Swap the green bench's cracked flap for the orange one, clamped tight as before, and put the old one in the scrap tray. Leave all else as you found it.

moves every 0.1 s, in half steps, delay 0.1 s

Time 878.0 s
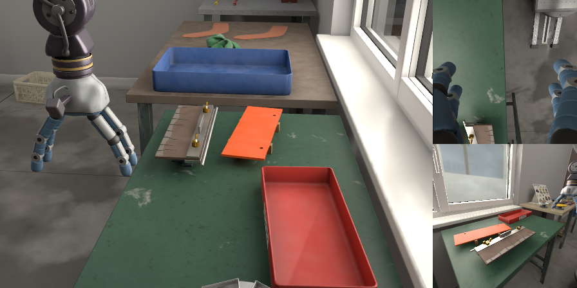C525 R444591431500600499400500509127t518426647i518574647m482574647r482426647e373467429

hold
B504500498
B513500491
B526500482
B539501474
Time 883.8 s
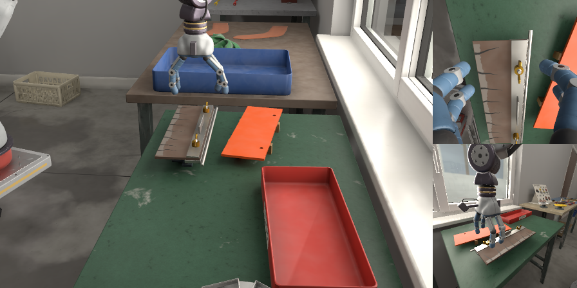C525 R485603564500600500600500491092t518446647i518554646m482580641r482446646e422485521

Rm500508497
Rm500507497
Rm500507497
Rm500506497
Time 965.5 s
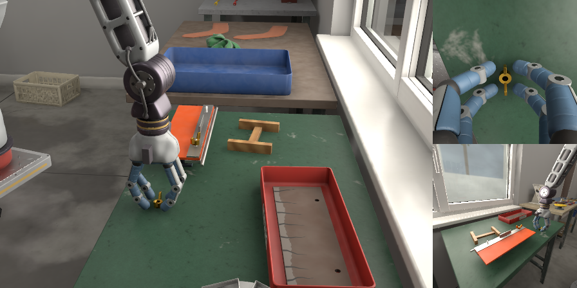C525 R469627462500600500599500483022t518481646i518518646m482519647r482481647e426481471

Rm500495500
Rt500504500i500495500m500495500r500506500
Rt500504500i500495500m500495500r500506500
Rt500504500i500495500m500495500r500506500
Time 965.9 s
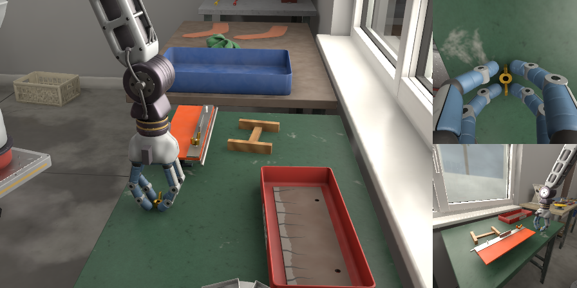C525 R469627462500600500599500483013t518485646i518514646m482513647r482488647e427481471

Rt500504500i500495500m500495500r500506499
Rt500504500i500495500m500495500r500505499
Rt500504500i500495500m500499499r500501499
Rt500504500i500495500m500500499
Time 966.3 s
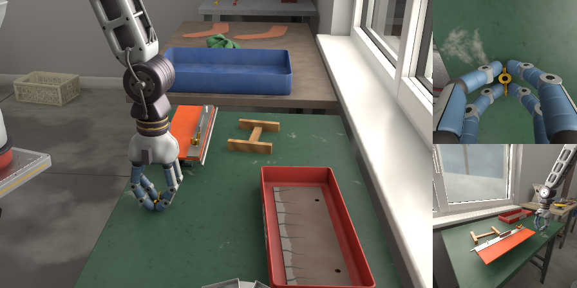C525 R469627462500600500599500483003t518490646i518509647m482509647r482492647e427481471

Rt500502499i500495498m500493497r500507497
Rt500507496i500488493m500485494r500515494
Rt500512493i500481489m500478490r500521490
Rt500513494
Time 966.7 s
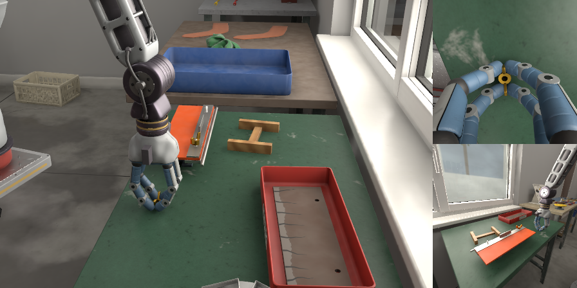C525 R469627462500600500599500483000t518491646i518507646m482508646r482493647e427481471

R500496500
R500476500
R502452501r500520489
R502430507500496500500
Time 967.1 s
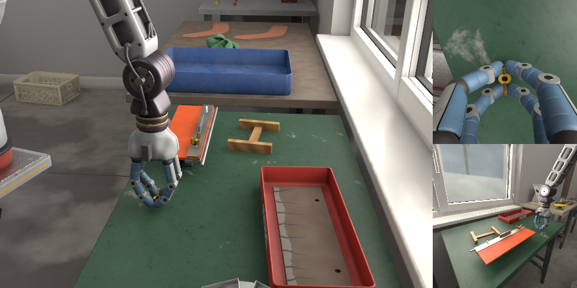C525 R469624462500600500599500483000t518492646i518506646m482508647r482493646e425480471

R503420515500490500500
R507426531500488500500
R510440549500488500500
R515460572500486500500
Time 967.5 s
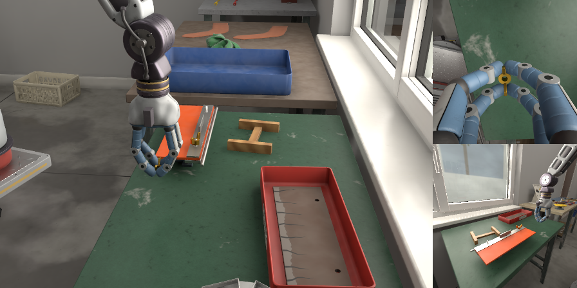C525 R470609466500600500599500490000t518492646i518506646m482508647r482493646e413473476

R518478587500484500500
R521492600502484501500
R524498607502484501500
R524500610500482500500
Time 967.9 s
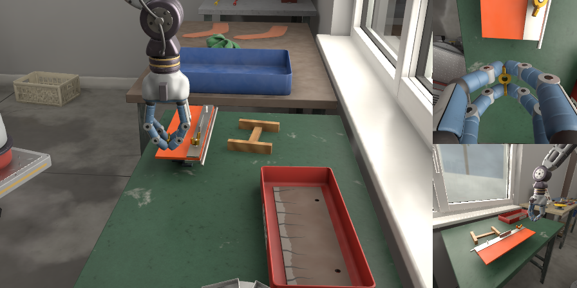C525 R474604485500600500600500501000t518492646i518506646m482508647r482493646e411471484

R524500610500482500500
R524500610502482501500
R524500610503482500500
R522500608503482500500
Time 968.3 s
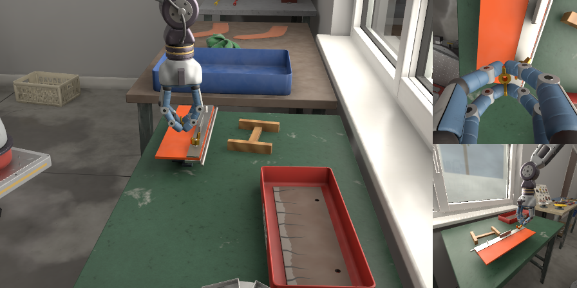C525 R479604509500600499599501514000t518492646i518506646m482508647r482493646e415473494

R521500610501482498500
R523502611500482500500
R524500610502482501500
R524500607502484501500
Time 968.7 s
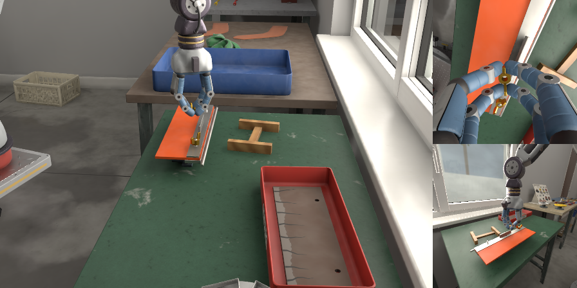C525 R485604532500600499596501528000t518492646i518506646m482508647r482493646e419477504

R522500608501484498500
R522508603501484498500
R519512590503484500500
R514522564502488501500
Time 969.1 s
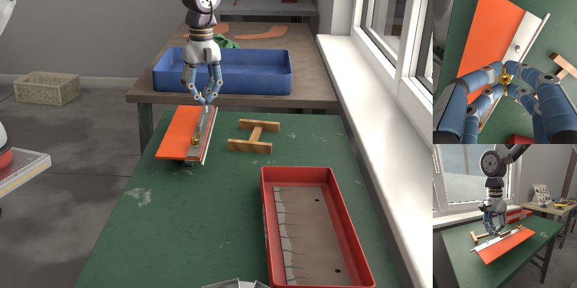C525 R490605554500600499592500539000t518492646i518506646m482508647r482493646e424484516

R507526536500492500500
R505518514
hold
hold
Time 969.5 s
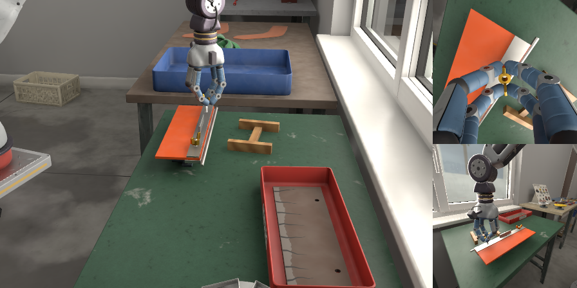C525 R491609561500600499590500543000t518492646i518506646m482508647r482493646e428489522

hold
R500504500500504500500
R500506500500506500500
R500508500
R500506500
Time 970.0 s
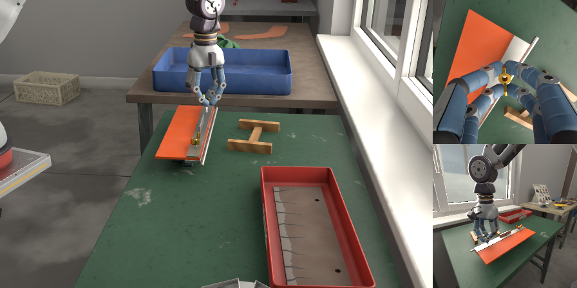C525 R491610561500600499591500541000t518492646i518506646m482508647r482493646e428489522

R500510500
R500510500
hold
hold
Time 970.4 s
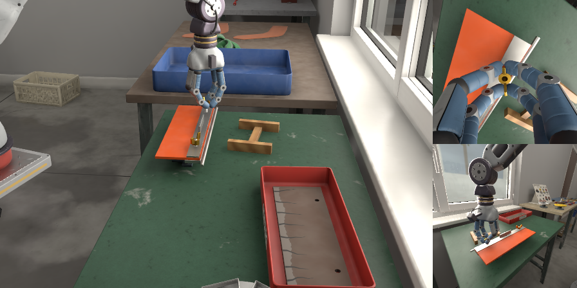C525 R491612561500600499591500541000t518492646i518506646m482508647r482493646e429490522

hold
R500508500
R500514500500508500500
R500512500500544500500
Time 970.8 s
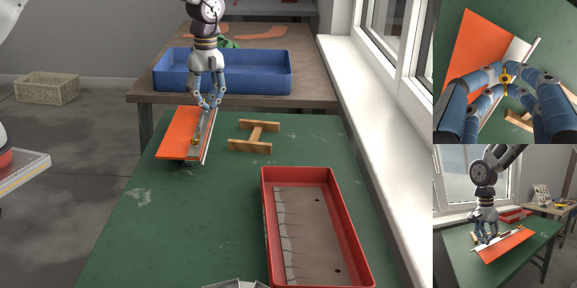C525 R491613561500600499591500541000t518492646i518506646m482508647r482493646e429490523

R500504500502584501500
R500500500502604501500
R500500500500602500500
R500500503500564500500t500513493i500483491m500481490r500520490
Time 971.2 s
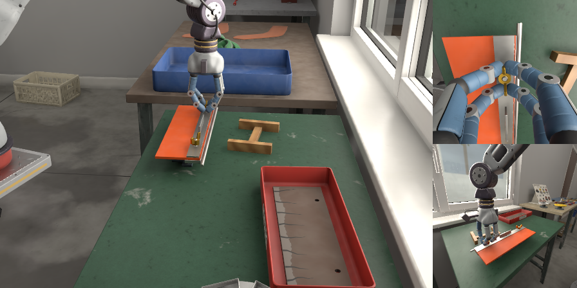C525 R491614561499600500598500482000t518492646i518506646m482508647r482493646e430491523

R500500503500524500500
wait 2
Rt500509496i500487494m500485494r500515493
R502498501t500503499i500495498m500495498r500505498
Rt500499500i500501500m500501500r500499500
hold
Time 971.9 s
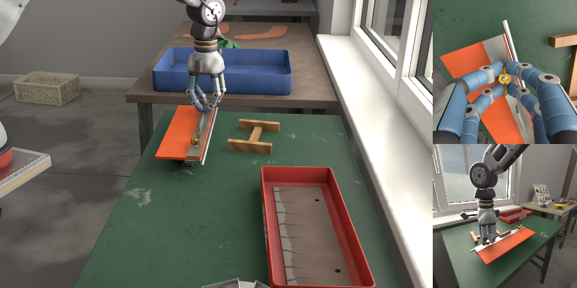C525 R491614561500600500593500463001t518491646i518508646m482509647r482492647e430491523

hold
R500496500t500500499i500501500m500501500r500500499
R500480500t500497500i500503500m500503500r500498500
R498462499500498500500t500492500i500508500m500508500r500491500
R492454497500490500500t500489501i500511500m500510500r500488500
